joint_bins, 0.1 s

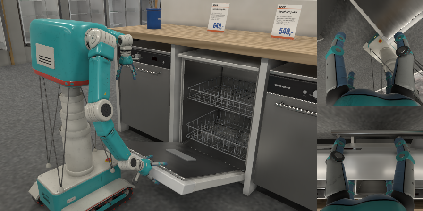R joints -24 23 -7 52 -3 34 -21, 170 -470 374, 82 0 -57, 40 71 58, 126, tips 0 -73 123, 73 0 123, 0 73 123, -73 0 123. L joints 89 15 -78 97 -97 86 10, 350 -53 766, 0 0 -100, 0 -100 0, 126, tips 0 73 123, 73 0 123, 0 -73 123, -73 0 123. Torso joints 309. Camera -708 -1345 1222, 67 65 -37, 69 -72 0

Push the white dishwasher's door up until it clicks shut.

121 131 129 145 129 121 130 255 128 128 128 128 128 128 128 128 128 128 128 128 128 128 128 128 128 128 128 255 128 128 128 128 128 128 128 128 128 128 128 128 128
